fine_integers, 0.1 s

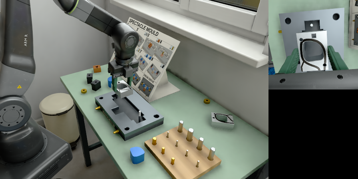R 447 -152 111, 7 16 -98, 91 -41 0, 58. Camera -166 -630 611, 69 47 -56, 56 -83 0
44726,-15217,11083,-25455,-16552,-2215,5756

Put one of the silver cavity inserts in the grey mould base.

44682,-15217,10832,-25457,-16569,-2229,4748
